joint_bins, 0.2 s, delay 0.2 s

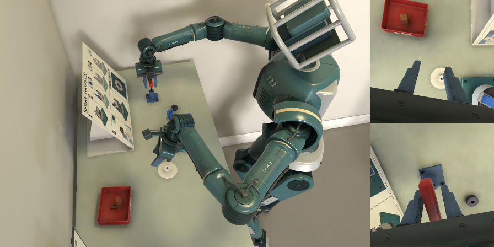R joints 87 16 -91 51 -92 86 103, 612 -146 950, 1 0 -100, -93 -36 -1, 32. L joints 101 67 -97 121 -108 78 64, 474 291 1040, 44 6 -89, 15 -99 0, 42. Torso joints 421. Base. Camera 249 908 2006, 12 -63 -77, -98 -18 -1

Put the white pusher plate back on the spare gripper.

135 128 130 129 131 136 128 74 112 117 114 131 104 112 140 99 128 128 128 128
